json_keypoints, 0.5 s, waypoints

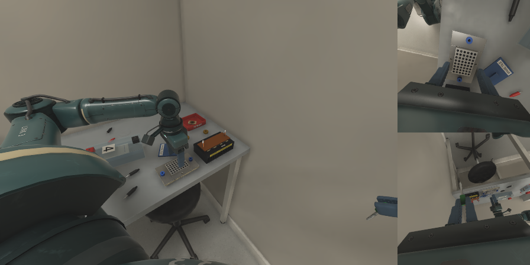R 409 -147 190, 21 67 -71, -95 32 2, 10. L 355 334 69, 1 0 -100, 33 95 1, 64. Base. Head 36 37. Camera 100 51 458, 65 47 -60, 58 -81 0
{"right": {"points": [383.8, -226.8, 275.9, 423.4, -151.4, 190.1, 394.8, -141.8, 190.6]}, "left": {"points": [354.5, 334.1, 188.8, 369.2, 374.4, 69.0, 341.7, 294.5, 68.6]}, "base": [0.0, 0.0, 0.000], "head": [0.623, 0.643]}

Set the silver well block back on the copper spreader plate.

{"right": {"points": [383.8, -226.8, 276.0, 418.7, -149.8, 190.2, 399.4, -143.3, 190.6]}, "left": {"points": [356.3, 333.8, 149.0, 370.6, 374.2, 29.2, 343.9, 294.1, 28.7]}, "base": [-0.1, -0.2, 0.000]}
